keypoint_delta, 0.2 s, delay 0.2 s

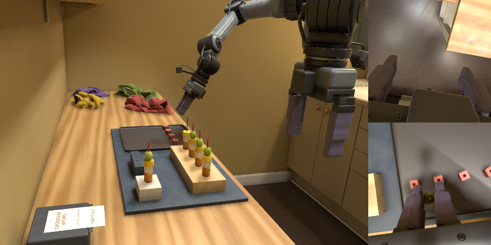R 2 328 1216, -48 87 -13, -26 0 96, 19. L 226 178 514, 0 100 0, -27 0 96, 94. Base. Camera 471, 1 30 95, 100 -4 0

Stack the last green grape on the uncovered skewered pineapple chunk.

R510455425498500504500500495 L500500500 B500500500
